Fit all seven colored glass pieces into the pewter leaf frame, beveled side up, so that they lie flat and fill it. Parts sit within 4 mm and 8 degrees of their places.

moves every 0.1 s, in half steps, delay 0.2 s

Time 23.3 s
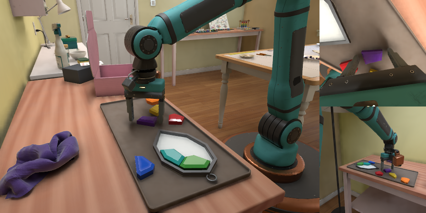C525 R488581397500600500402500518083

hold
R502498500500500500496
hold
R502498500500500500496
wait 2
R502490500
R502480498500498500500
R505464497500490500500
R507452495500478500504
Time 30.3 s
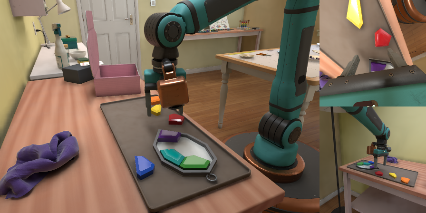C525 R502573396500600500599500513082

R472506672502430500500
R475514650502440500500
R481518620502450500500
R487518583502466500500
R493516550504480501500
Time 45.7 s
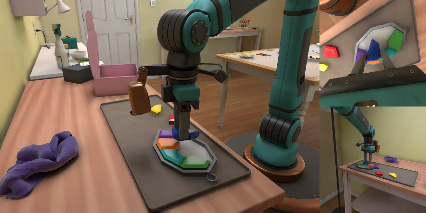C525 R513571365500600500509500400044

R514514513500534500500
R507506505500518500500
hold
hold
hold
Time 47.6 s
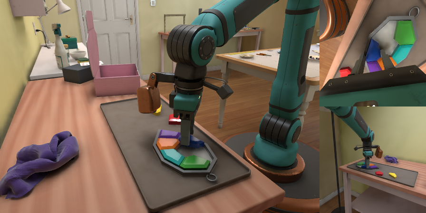C525 R517579369500600500469500405044

R502498502
hold
hold
R502498502500500500510
R502498502500500500506
hold
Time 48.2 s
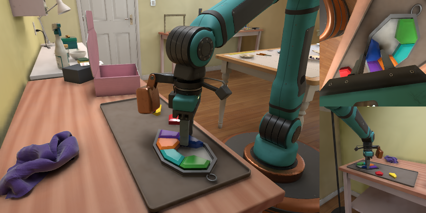C525 R516579370500600500469500405046

R502498500
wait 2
R502492500
R500484502500498500500
R496474513500490500500
R489464530500476500503
R475464563500450500500
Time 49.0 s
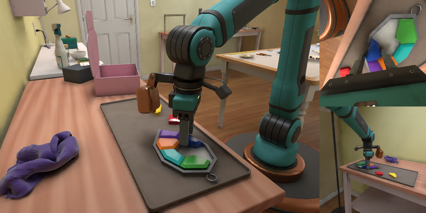C525 R517579370500600500469500405050

R461468597500424500507
R450478623500402500500
R443486636500390500506
R442494642500386502500
R440500644500384502500
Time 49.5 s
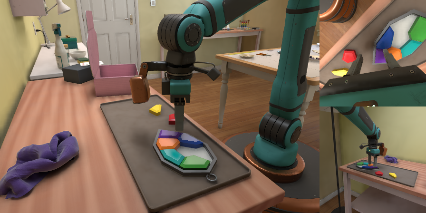C525 R511573382500600500504500400060

R443506636500390502500
R450514619500402500500
R463518593502424500500
R477518563502450500500
R487514536502472500500
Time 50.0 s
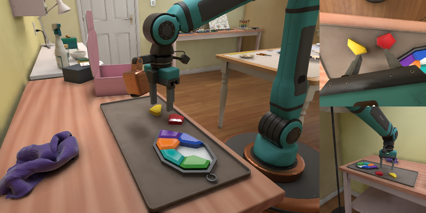C525 R499573409500600499571499430066

hold
hold
hold
hold
hold
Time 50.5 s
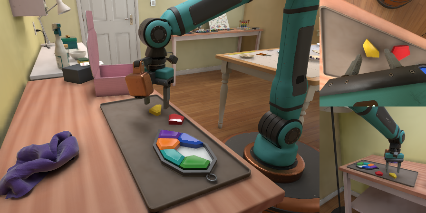C525 R496576417500600500585500448066

hold
hold
R504496499
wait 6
R500504500500498500500
R498510498
R498518498
R498520500
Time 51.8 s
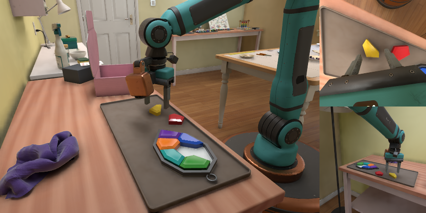C525 R496576417500600500585500448066

R500518500
R502512500
hold
hold
hold
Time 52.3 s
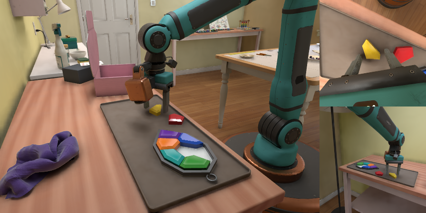C525 R495580417500600500586500448066

R502498500500500502473
hold
hold
R502498500500500500500
R502498500500500500496
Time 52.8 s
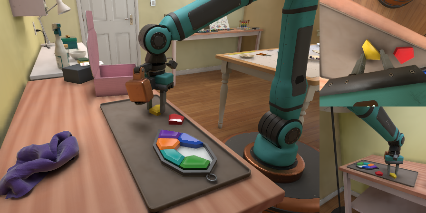C525 R496581417500600500586500448042

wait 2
R502490500
R502480498
R508464489500498500500
R515452474500496500504
R528450446500494500500
R539454416500490500500
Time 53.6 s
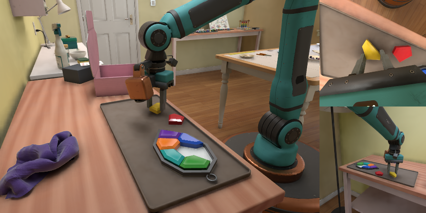C525 R496578416500600500586500449041

R554468388500488500500
R562482369500486500500
R568490358498484500500
R569496354498484500500
R571496352498484500500
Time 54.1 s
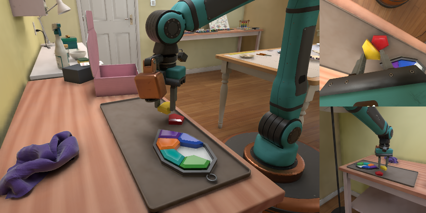C525 R504571398500600501589501455041

R571498352498484500500
R571500354498484500500
R567504362498484500500
R558510380498486498500
R546516402498488498500
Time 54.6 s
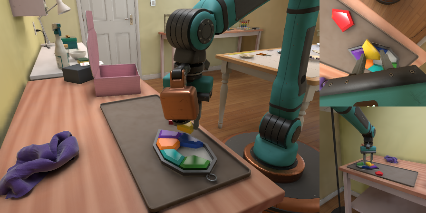C525 R517571369499600500594501465041

R532518435
R519514461
R509508481500498500500
hold
hold
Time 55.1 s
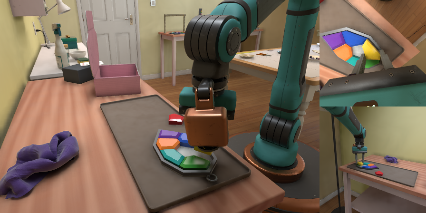C525 R525574353500600500596500471041

hold
hold
hold
hold
R499498504
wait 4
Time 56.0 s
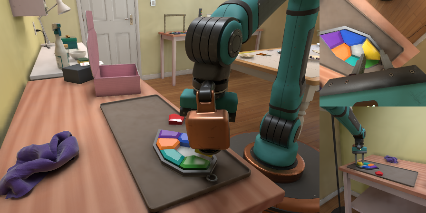C525 R525575352500600500596500472041

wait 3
R502504502
R500510502
R500516502
R500518500
R502518500
R502516500
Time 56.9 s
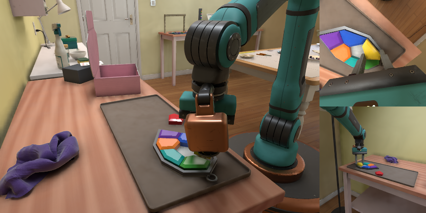C525 R525577353500600500596500472041

hold
R502504500
hold
hold
hold
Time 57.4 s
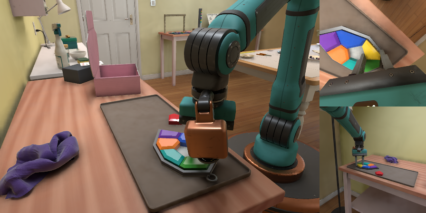C525 R525579352500600500596500472041

R502498502500502500510
R502498502500502500506
hold
hold
hold
hold
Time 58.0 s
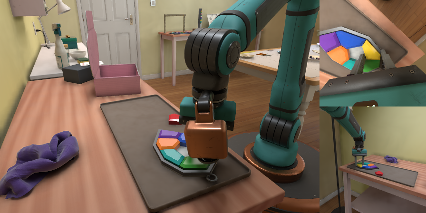C525 R525579353500600500596500471047

R502492500
R502486502
R498474514500504500500
R492466531500512500505
R484462566500528502500
R478468600500544502517
R468478634500558500500
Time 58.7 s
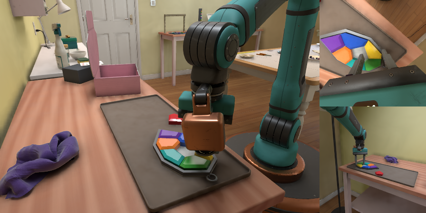C525 R524576355500600500595500467052

R462486656500568500513
R460496666500572500500
R463502664500570500500
R468512645502562500500
R473518617502550500500
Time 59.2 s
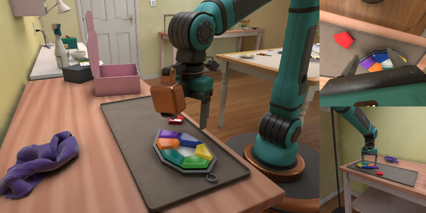C525 R517573382500600499574499432082

R482520580502534500500
R489516549502520502500
R496510524502510502500
R500504510
hold
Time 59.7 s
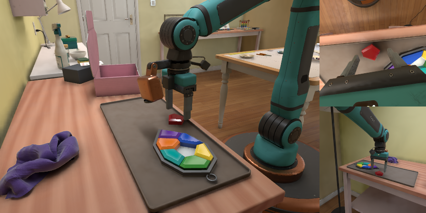C525 R513576401500600499552499415082

hold
hold
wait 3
R500498500500506500497
R498498502500516500496
R493498503500540500500
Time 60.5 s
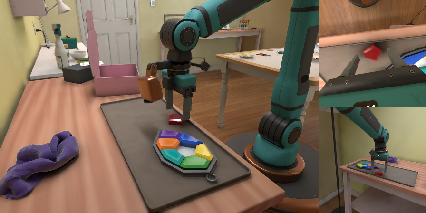C525 R513576401500600500551500414080

R491498505500564500500
R487498506500580500500
R487498506500584500500
R489498504500570500500
R493498503500548500500
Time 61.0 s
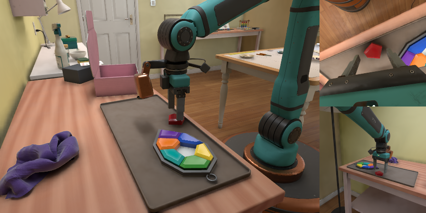C525 R511576402500600500519500402078

R498498502500526500500
hold
hold
hold
hold
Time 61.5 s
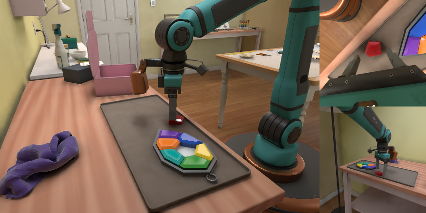C525 R509577402500600500492500400078

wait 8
R502504500
R500510500
R498518500
R500520500
R500516500
R502510500
hold
